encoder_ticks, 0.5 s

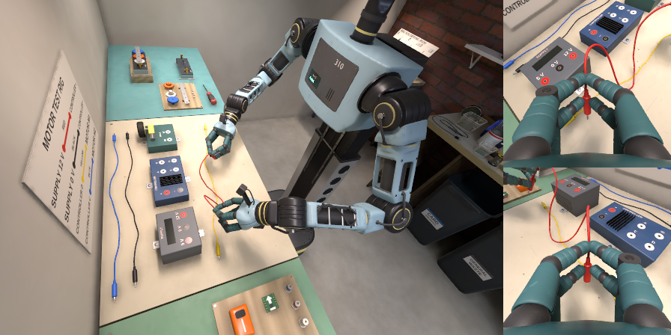R joints -1 36 -36 116 37 -32 81, 444 -39 97, 57 66 -49, 75 -66 -2, 0, tips 18 -2 132, 19 8 132, -19 11 130, -19 -10 130. L joints -9 34 1 114 61 -58 47, 489 225 123, 57 -52 -64, -73 -67 -11, 0, tips 18 4 132, 19 -7 133, -19 -11 131, -19 10 131. Torso joints 766. Base. Camera 624 528 703, -36 -57 -74, -92 35 18
2035,2463,1635,3372,2473,1688,2965,0,18,-2,132,19,8,132,-19,11,130,-19,-10,130,1947,2437,2057,3346,2744,1389,2587,0,18,4,132,19,-7,133,-19,-11,131,-19,10,131,766,0,0,2048

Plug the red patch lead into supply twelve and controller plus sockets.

2294,2353,1451,3056,3095,1973,2512,0,19,12,124,19,-14,121,-19,-6,122,-19,8,122,1932,2280,2062,3319,2689,1616,2582,0,19,-12,124,19,17,119,-19,10,121,-19,-10,121,765,0,0,2048
